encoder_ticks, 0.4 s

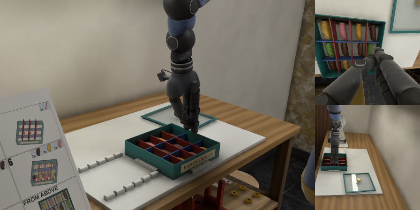R joints 110 20 -126 120 -67 4 -85, 615 -107 94, 0 -18 -98, -1 -98 18, 0, tips 0 24 174, 15 29 192, -15 27 192. Torso joints 660. Base. Camera -30 718 533, 63 -69 -34, -72 -69 5
3305,2277,617,3415,1289,2092,1076,0,0,24,174,15,29,192,-15,27,192,660,0,0,2048

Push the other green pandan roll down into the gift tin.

3294,2246,602,3438,1301,2003,1139,0,0,42,157,15,19,191,-15,18,191,660,0,0,2048
